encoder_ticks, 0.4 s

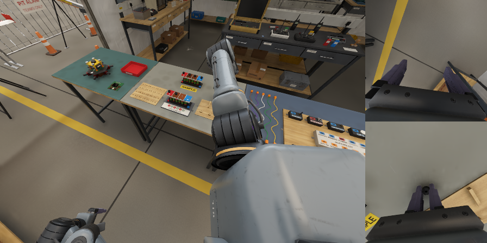R joints 148 80 86 63 41 29 71, -58 -815 16, -1 0 -100, -67 75 0, 19. L joints 28 -8 -29 79 22 -108 9, 534 30 20, 0 0 -100, 0 100 0, 94. Torso joints 444. Base. Head -85 55. Camera 166 -72 716, 5 -57 -82, -100 -8 0
3735,2959,3026,2770,2520,2381,2855,19,2362,1955,1720,2943,2294,821,2146,94,444,0,0,2048,1077,2677

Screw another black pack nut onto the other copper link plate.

3733,2933,3007,2790,2545,2379,2863,0,2362,1954,1720,2942,2294,822,2146,94,444,0,0,2048,1078,2676
